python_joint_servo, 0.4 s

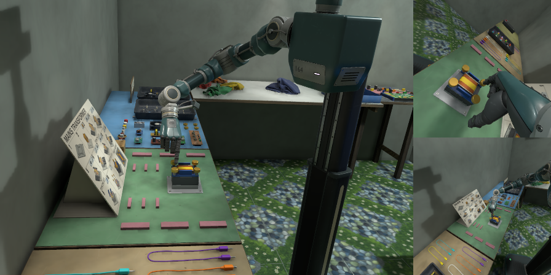R joints 3 66 -28 95 100 -53 -76, 393 -303 107, 1 0 -100, 29 96 0, 63, tips 15 -7 124, 15 99 126, 6 43 74, -10 41 66, -21 39 60. Torso joints 869. Base. Camera 897 803 644, -47 -81 -35, -88 48 7
arm.servo_j([0.054, 1.152, -0.494, 1.656, 1.754, -0.933, -1.318])
arm.gripper.move(0.063)
arm.move_thumb(0.015, -0.007, 0.124)
arm.move_index(0.015, 0.099, 0.126)
arm.move_middle(0.006, 0.043, 0.074)
arm.move_ring(-0.010, 0.041, 0.066)
arm.move_little(-0.021, 0.039, 0.060)
torso.move(0.869)
base.move(0.000, 0.000, 0.000)

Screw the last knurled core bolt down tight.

arm.servo_j([0.175, 1.085, -0.538, 1.566, 1.754, -1.161, -1.547])
arm.gripper.move(0.035)
arm.move_thumb(0.015, 0.015, 0.124)
arm.move_index(0.015, 0.081, 0.125)
arm.move_ring(-0.010, 0.041, 0.065)
arm.move_little(-0.021, 0.039, 0.059)
